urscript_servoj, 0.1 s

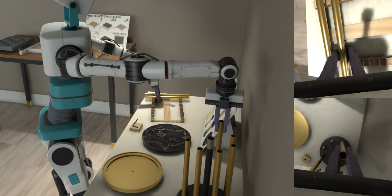R joints 100 46 -104 31 -71 90 102, 579 -513 320, 8 16 -98, 89 -46 0, 19. L joints 58 39 -79 49 66 -56 -2, 600 427 24, 23 13 -97, -27 -94 -19, 30. Torso joints 399. Base. Camera 62 -1467 930, 21 88 -42, 97 -23 0
servoj([1.7439, 0.8114, -1.8072, 0.5457, -1.2406, 1.5782, 1.7780]) # right
rq_move(216) # right
servoj([1.0175, 0.6803, -1.3720, 0.8484, 1.1490, -0.9775, -0.0292]) # left
rq_move(195) # left
set_torso([0.399])
set_base([0.000, 0.000, 0.0000])

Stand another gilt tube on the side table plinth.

servoj([1.7456, 0.8092, -1.8079, 0.5450, -1.2421, 1.5803, 1.7798]) # right
rq_move(255) # right
servoj([1.0141, 0.6822, -1.3720, 0.8512, 1.1454, -0.9721, -0.0259]) # left
set_base([0.000, 0.000, 0.0001])
